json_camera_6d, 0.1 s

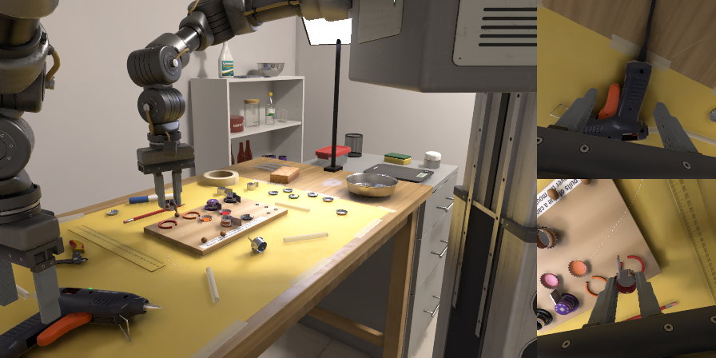R -219 48 861, 0 96 28, -83 16 -54, 25. L -310 159 501, 0 96 27, -90 -12 42, 75. Base. Camera 357, 0 -96 -28
{"right": {"position": [-0.219, 0.048, 0.861], "rotation": [0.562, 0.232, -0.794, -0.827, 0.163, -0.538], "gripper": 0.025}, "left": {"position": [-0.310, 0.159, 0.501], "rotation": [-0.439, 0.247, -0.864, -0.898, -0.120, 0.423], "gripper": 0.075}, "base": [0.000, 0.000, 0.000]}

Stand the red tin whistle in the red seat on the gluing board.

{"right": {"position": [-0.226, 0.049, 0.859], "rotation": [0.667, 0.213, -0.714, -0.745, 0.186, -0.641], "gripper": 0.021}, "left": {"position": [-0.310, 0.159, 0.501], "rotation": [-0.439, 0.247, -0.864, -0.898, -0.120, 0.423], "gripper": 0.075}, "base": [0.000, 0.000, 0.000]}
